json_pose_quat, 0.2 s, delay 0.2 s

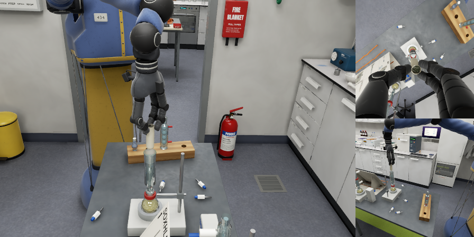R 1026 -40 404, -3 5 -100, -57 82 6, 13, tips 0 -18 176, 15 18 178, -15 17 178. Camera 1770 -252 838, -82 33 -47, 36 93 4
{"arm": {"position": [1.026, -0.040, 0.404], "rotation": [0.009, 0.299, -0.954, -0.028], "gripper": 0.013, "thumb": [0.000, -0.018, 0.176], "index": [0.015, 0.018, 0.178], "middle": [-0.015, 0.017, 0.178]}}

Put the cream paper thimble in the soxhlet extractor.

{"arm": {"position": [1.026, -0.041, 0.401], "rotation": [0.017, 0.299, -0.953, -0.034], "gripper": 0.000, "thumb": [0.000, -0.010, 0.173], "index": [0.015, 0.010, 0.175], "middle": [-0.015, 0.011, 0.176]}}
